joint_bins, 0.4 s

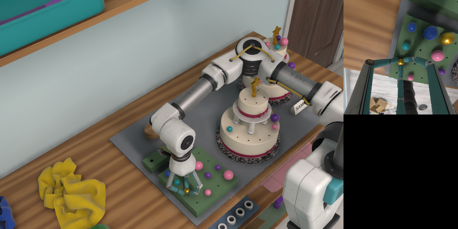R joints 105 -3 -102 92 -78 81 15, 369 174 67, -1 -7 -100, -24 -97 7, 16, tips 0 -14 199, 13 8 199, -12 7 200. Torso joints 314. Camera -177 645 1158, 56 -44 -71, -65 -76 -4

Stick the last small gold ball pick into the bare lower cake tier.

131 129 131 128 131 131 127 2 128 128 128 128 128 128 127 128 128 128
